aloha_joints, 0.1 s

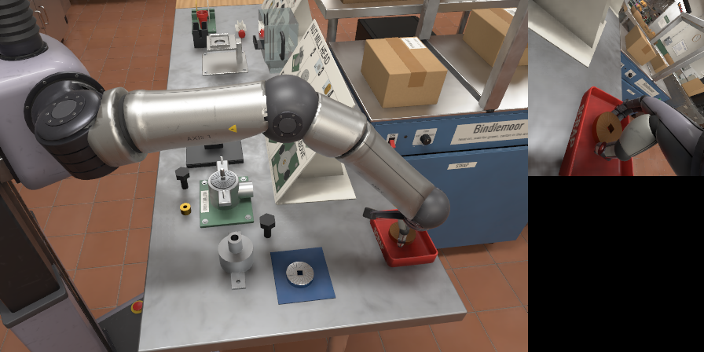R joints 106 33 -14 57 59 -47 -108, 554 -408 832, 0 0 -100, 86 51 0, 47, tips 12 9 105, 20 69 106, 6 68 105, -8 36 47. Torso joints 781. Base. Camera 7 -676 1491, 43 60 -68, 81 -59 -1
[1.849, 0.585, -0.249, 0.993, 1.026, -0.815, -1.892, 0.59, 0.012, 0.009, 0.105, 0.020, 0.069, 0.106, 0.006, 0.068, 0.105, -0.008, 0.036, 0.047, 0.781, 0.000, 0.000, 0.000]

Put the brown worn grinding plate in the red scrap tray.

[1.799, 0.594, -0.220, 0.959, 1.036, -0.807, -1.904, 0.40, 0.014, 0.029, 0.102, 0.019, 0.059, 0.105, 0.006, 0.058, 0.103, -0.008, 0.036, 0.047, 0.781, 0.000, 0.000, 0.000]
